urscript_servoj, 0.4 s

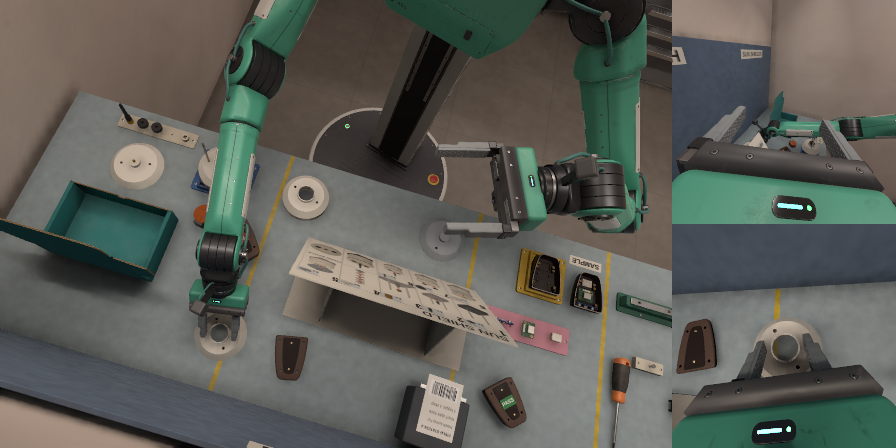R joints 55 2 -52 37 -138 39 0, 858 -34 31, 58 30 -75, 45 -90 -1, 54. L joints 24 42 -2 131 -94 53 -16, 526 185 477, 54 -84 -7, -84 -54 -7, 110. Torso joints 777. Base. Camera 849 134 1030, -32 -9 -94, -54 84 11
servoj([0.9543, 0.0384, -0.9018, 0.6529, -2.4106, 0.6881, 0.0075]) # right
rq_move(129) # right
servoj([0.4272, 0.7395, -0.0357, 2.2904, -1.6469, 0.9238, -0.2708]) # left
rq_move(0) # left
set_torso([0.777])
set_base([0.000, 0.000, 0.0000])

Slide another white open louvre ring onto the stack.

servoj([0.9537, 0.0364, -0.9017, 0.6485, -2.4110, 0.6853, 0.0091]) # right
rq_move(212) # right
servoj([0.4278, 0.7390, -0.0361, 2.2882, -1.6458, 0.9240, -0.2722]) # left
set_base([0.000, 0.000, 0.0005])
